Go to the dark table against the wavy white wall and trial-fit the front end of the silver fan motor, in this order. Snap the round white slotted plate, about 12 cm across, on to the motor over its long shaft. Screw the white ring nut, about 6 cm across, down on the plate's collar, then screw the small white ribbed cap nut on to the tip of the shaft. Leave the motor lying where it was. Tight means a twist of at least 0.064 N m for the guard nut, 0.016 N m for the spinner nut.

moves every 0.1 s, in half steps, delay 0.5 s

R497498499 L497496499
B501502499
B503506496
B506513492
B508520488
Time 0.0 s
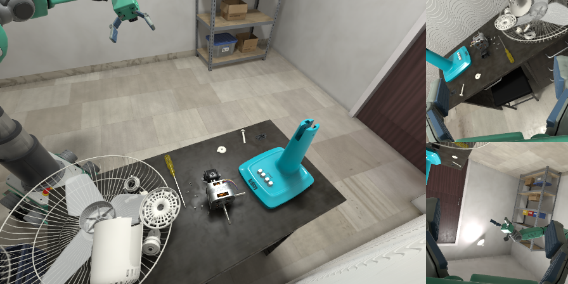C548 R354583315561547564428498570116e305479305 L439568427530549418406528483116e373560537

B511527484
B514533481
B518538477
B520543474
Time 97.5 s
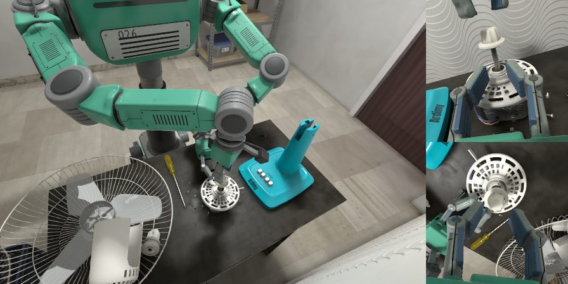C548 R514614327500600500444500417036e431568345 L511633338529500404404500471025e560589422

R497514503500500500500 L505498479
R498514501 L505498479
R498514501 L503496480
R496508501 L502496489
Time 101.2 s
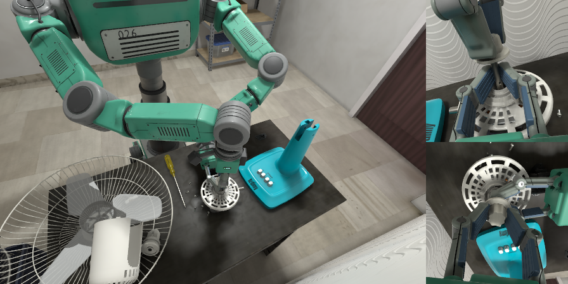C548 R514623327499600500521500598022e433580349 L514633328529499404404500471006e557587419

R497500499500610500500e504492501
R497500499500610500500
R497500499498610501500
R497500499498610501500e505496502
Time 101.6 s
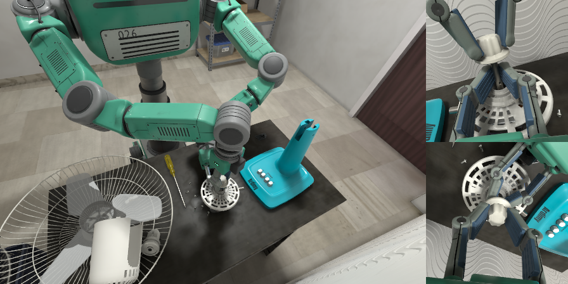C548 R514623327500600500584500554022e433580349 L514633328529499404404500471006e558587419

R497500499500608500500
R497500499500610500500
R497500499500610500500
R496500499500602500500
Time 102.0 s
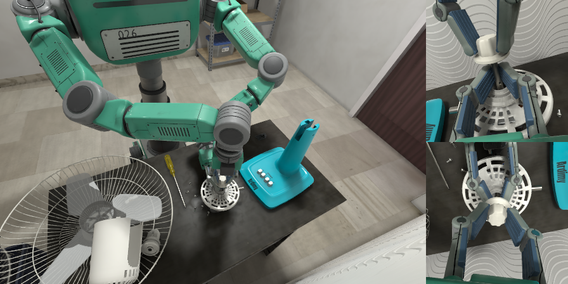C548 R514623327500600500598500478022e433580350 L514633328529499404404500471006e557587419

R496500499500566500500
hold
hold
hold
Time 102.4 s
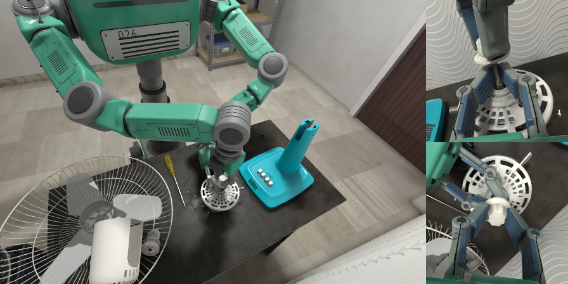C548 R514623327500600500553500415022e433580350 L514633328529499404404500471006e557587419

R496500499500500500514
hold
hold
hold
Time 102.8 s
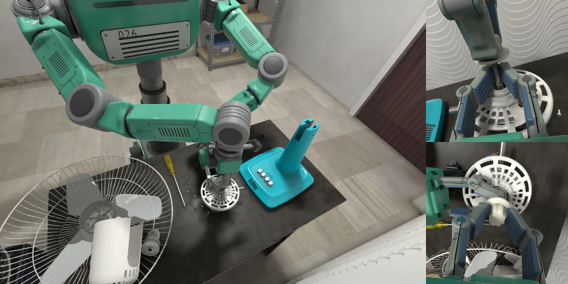C548 R514623327500600500518500402022e433581350 L514633328529499404404500471006e557587419

R499496503500500500500
hold
R497496503500476500500
R496496501500434500500
R496496501500404500500
R496496501499392498500
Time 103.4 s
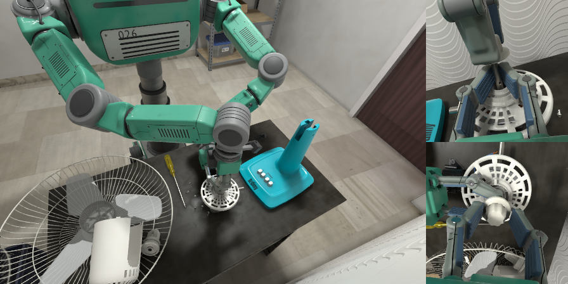C548 R514623327500600500517500402036e433581350 L514633328529499404404500471006e558587419

R496496501499390498500
R496496501500392500500e504490501
R497496503500390500500
R497496503500390500500
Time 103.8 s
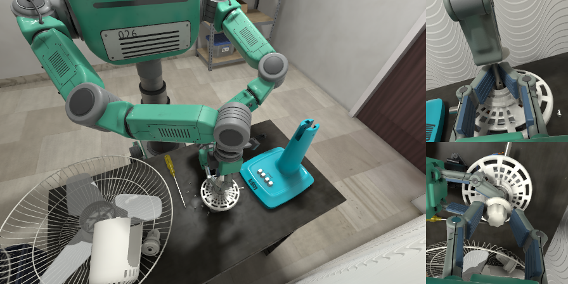C548 R514623327499600500546501411036e433580350 L514633328529499404404500471006e558587419

R496494501500390500500
R496496501502390499500
R498496501501392497500
R496496501499392498500
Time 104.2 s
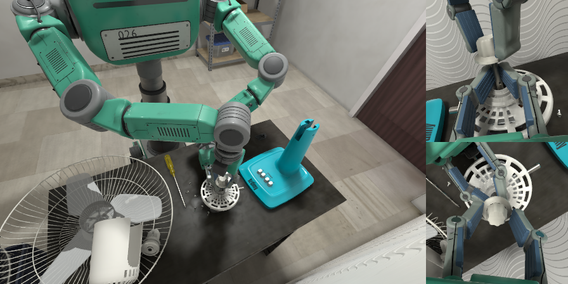C548 R514623327499600500596501471036e433578348 L514633328529499404404500471006e558587419

R496496501500390500500e506496504
R496496501500390500500
R497496503502390499500
R496496501500390500500
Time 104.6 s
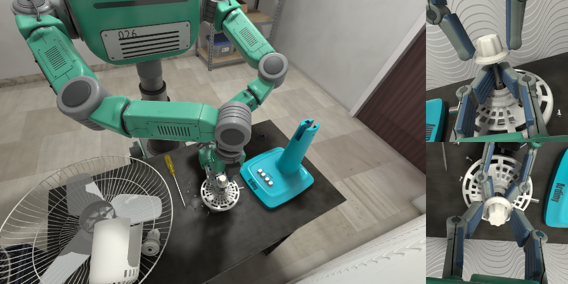C548 R514623327499600500588500548036e432575347 L514633328529499404404500471006e558587419

R496496501499390498500
R496496501499390498500
R496496501500390500500
R499496503500390500500
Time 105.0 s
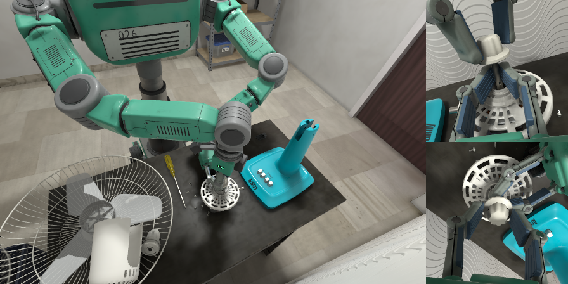C548 R514623327499600500527500596036e432573347 L514633328529500404404500471006e558587419

R499496503500390500500e508498505 L497496503500500500500
R496494501502390499500
R497496503502390499500
R496496501500392500500
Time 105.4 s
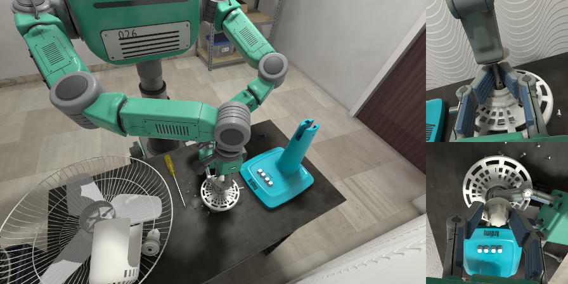C548 R514623327500600500450500586036e431571346 L514633328529500404404500471006e558587419

R496496501500390500500
R496496501500390500500
R497496503499414498500
R497496503499458498500
